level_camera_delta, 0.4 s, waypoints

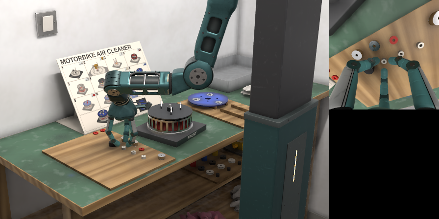R -141 701 1535, 1 100 0, -20 0 -98, 25, tips 0 -21 152, 18 10 152, -18 10 152. Base. Camera 1541, 0 36 93, 100 0 0

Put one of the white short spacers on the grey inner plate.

R499516500500500500501t500501500i500499500m500500500
